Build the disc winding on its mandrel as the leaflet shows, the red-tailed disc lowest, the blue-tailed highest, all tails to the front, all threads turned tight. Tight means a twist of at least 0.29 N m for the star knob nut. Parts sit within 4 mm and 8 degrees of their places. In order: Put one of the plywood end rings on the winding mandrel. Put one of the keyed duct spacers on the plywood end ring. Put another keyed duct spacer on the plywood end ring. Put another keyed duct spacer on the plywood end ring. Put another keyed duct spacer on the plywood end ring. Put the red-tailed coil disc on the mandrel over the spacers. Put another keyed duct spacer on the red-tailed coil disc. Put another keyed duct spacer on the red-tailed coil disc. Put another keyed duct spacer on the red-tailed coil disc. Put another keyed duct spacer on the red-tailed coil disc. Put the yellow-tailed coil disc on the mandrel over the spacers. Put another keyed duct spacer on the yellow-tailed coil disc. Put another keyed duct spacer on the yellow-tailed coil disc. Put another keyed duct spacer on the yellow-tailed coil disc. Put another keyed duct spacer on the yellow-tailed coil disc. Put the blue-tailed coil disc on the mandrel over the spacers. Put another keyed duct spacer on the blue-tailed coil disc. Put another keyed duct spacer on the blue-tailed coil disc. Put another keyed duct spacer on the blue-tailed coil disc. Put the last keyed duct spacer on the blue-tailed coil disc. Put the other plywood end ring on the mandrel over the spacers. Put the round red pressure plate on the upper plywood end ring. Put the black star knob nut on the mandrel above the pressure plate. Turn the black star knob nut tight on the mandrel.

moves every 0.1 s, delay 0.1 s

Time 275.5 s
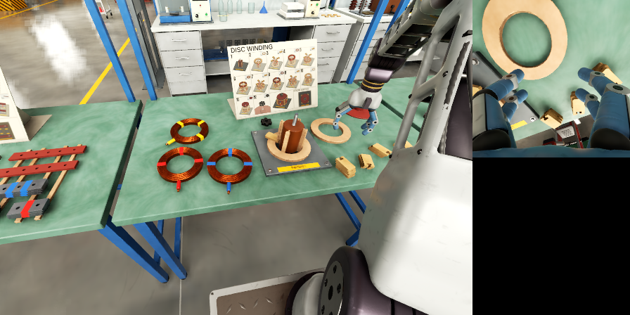C546 R614611396499600500596501473081t519452647i518548647m482548646r482451646e578501324

R562503484500486500500
R561502484500486499500
R561503485500486499500
R558502486500487499500
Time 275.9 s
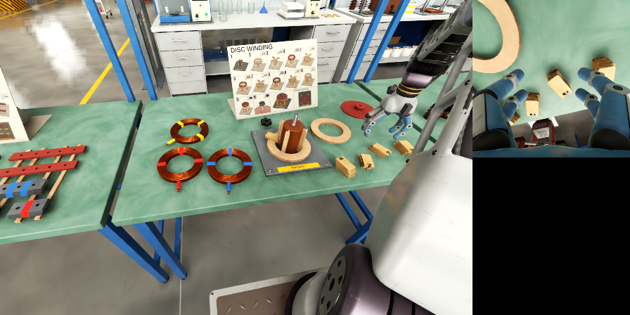C546 R639612390500600500600500493081t519452647i518548647m482548646r482451646e591506321

R552503487500490500500
R544503488500492500500
R535506491501494500500
R524508494500495499500
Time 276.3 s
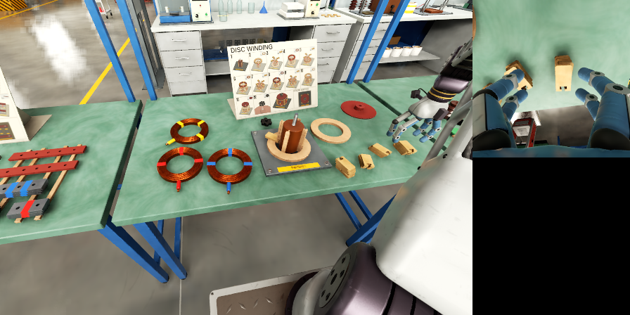C546 R658614385499600500600501505081t519452647i518548647m482548646r482451646e602513320

R512505497
R504502499
hold
hold
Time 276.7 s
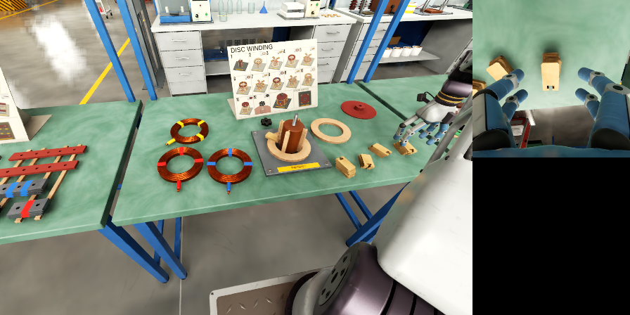C546 R661615384500600500600500508081t519452647i518548647m482548646r482451646e603515320

R499509500t500503500i500498500m500497500r500503500
R498517500501501501500t500506500i500494500m500494500r500506500
R498519499t500510500i500491500m500491500r500509500
R499514499t500511500i500489500m500489500r500511500
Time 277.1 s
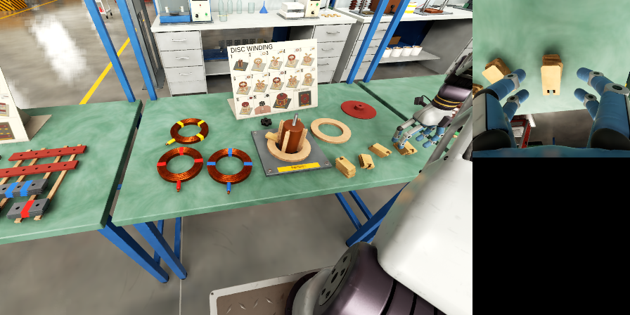C546 R660620384499600501600501507071t519457647i518544647m482544646r482456646e604516321

R500509500t500510500i500488500m500488500r500512500
R500504500t500510500i500488500m500488500r500512500
Rt500510500i500488500m500488500r500512500
R500499500t500511500i500488500m500488500r500512500
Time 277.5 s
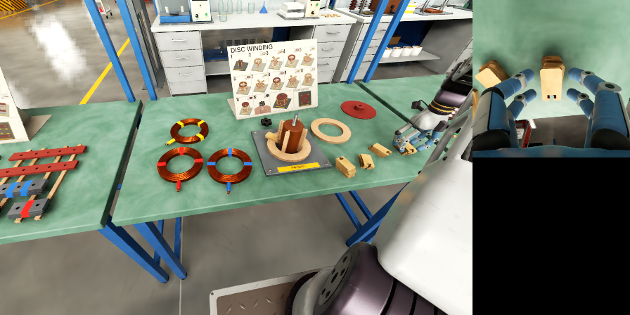C546 R660622384499600501600501507044t519470647i518530647m482530646r482470646e605517321

Rt500511500i500488500m500488500r500512500
Rt500502499i500497499m500497499r500503499
Rt500505498i500492498m500493498r500507498
Rt500505498i500492497m500493497r500508497
R499499500t500507498i500490497m500490497r500510497
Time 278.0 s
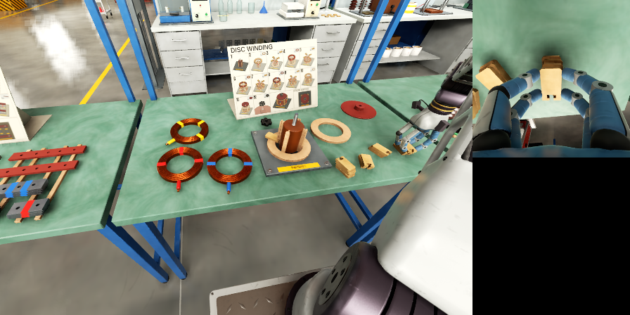C546 R660622384499600501600501507029t519477646i518522646m482522646r482477646e605517321

R494492500500497500500t500512496i500483494m500482494r500518494
R486484499500491500500t500517493i500476490m500476490r500524490
R473481498500477500500i500476490r500524490
R461484497499462500500t500517494
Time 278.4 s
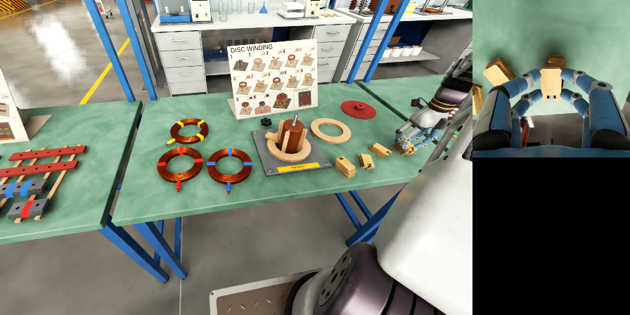C546 R657618384499600501599501515026t519479645i518521646m482521645r482479646e601512320

R456486497499453500500m500476491
R456487497500451500500
R458488497500451501500t500516494
R459489497499451501500
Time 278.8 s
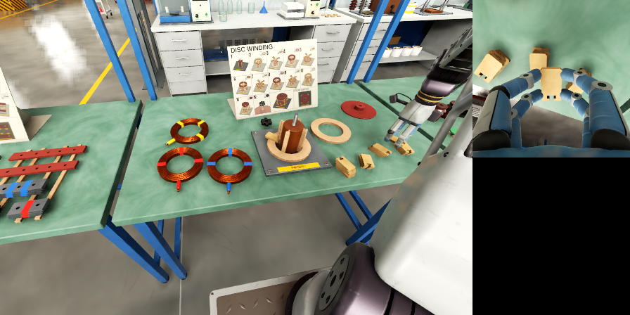C546 R639612382500600500569500572026t519479646i518521646m482521646r482479645e590501317

R461490498499451501500
R462490498500451500500
R463490497500451500500
R463490497500451501500
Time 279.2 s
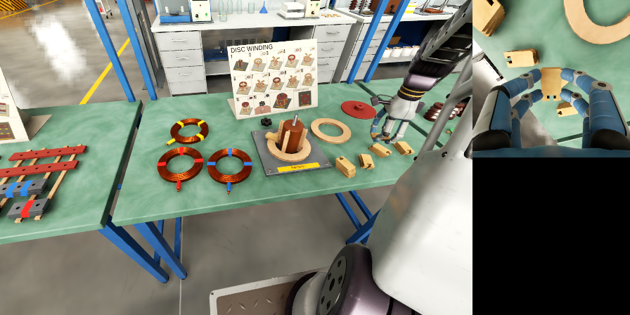C546 R623608381500600500506500600026t519479646i518521646m482521646r482479645e580494314

R463491497499451501500
R463491497499451501500
R463490498500451500500
R464490498500451501500
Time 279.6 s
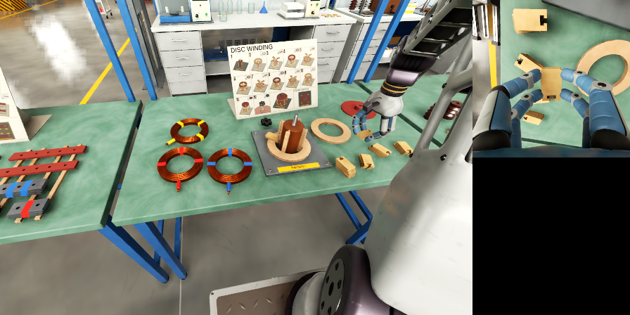C546 R608604380500600499441501581026t519479646i518521646m482521646r482479645e572488311

R464490498500451501500
R463491497500451501500
R461490497500450500500
R461490497500450500500
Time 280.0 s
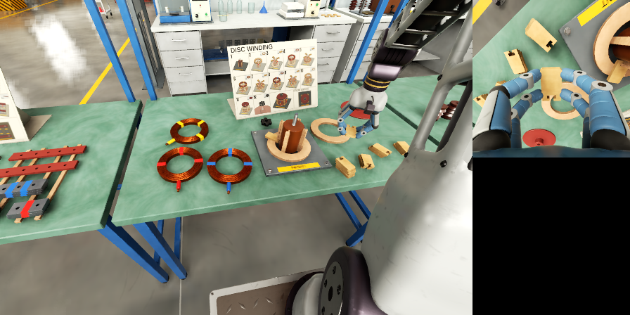C546 R593601379500600500403500524026t519479646i518521646m482521646r482479645e564483307

R460489497500451501500
R459489497499452501500
R458491498499453500500
R459494497500455500500
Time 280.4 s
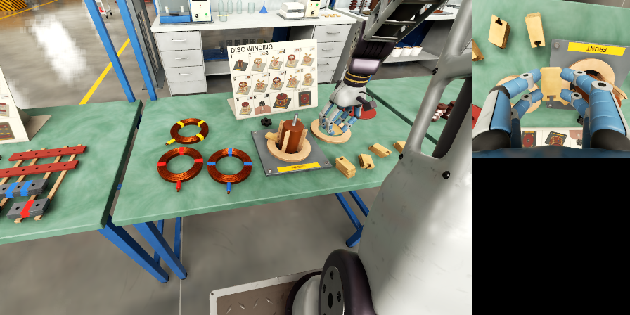C546 R576596378500600499410500456026t519479646i518521646m482521646r482479645e556480302

R467502497500463501500
R477508498500473501500
R488508500500485501500
R496503500
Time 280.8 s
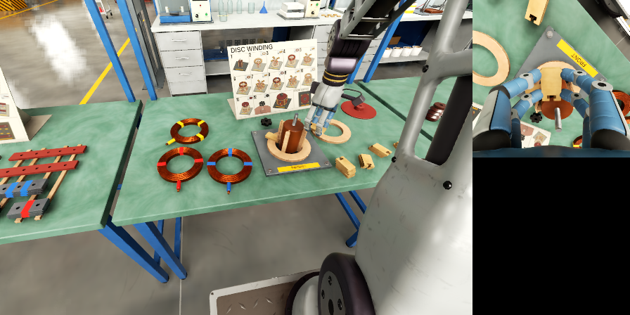C546 R564598377500600500441500419026t519479646i518521646m482521646r482479645e552479302

hold
hold
R501501500500500500500
R501503500
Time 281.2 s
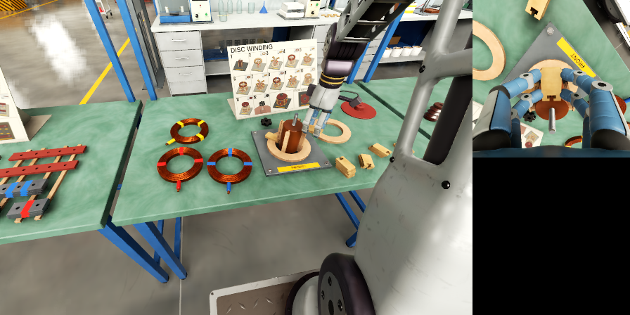C546 R563598377500600500442500418026t519479646i518521646m482521646r482479645e552479302

R501504500
R501504500
R500505499
R500508499
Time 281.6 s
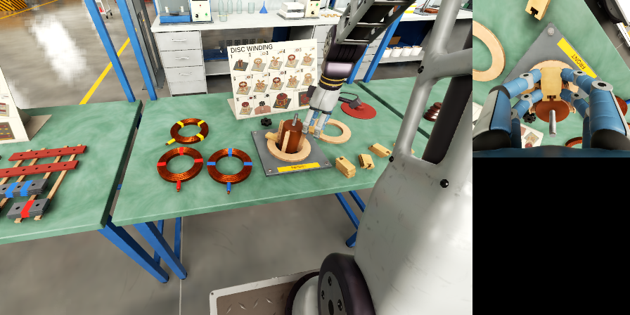C546 R564599377500600500443500418026t519479646i518521646m482521646r482479645e552480303

R500517500
R500527500
R499536500
R499538500
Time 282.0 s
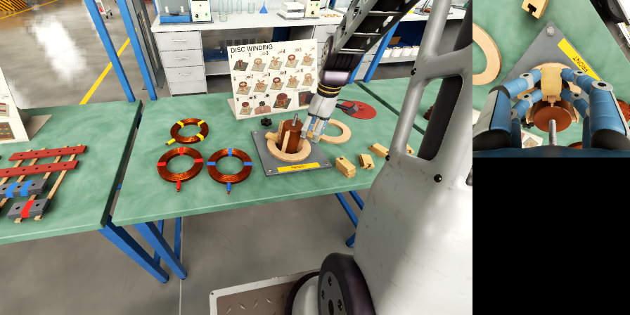C546 R564608377500600500443500418026t519479646i518521646m482521646r482479645e553483309

R500535500
R500526499
R500514500
hold
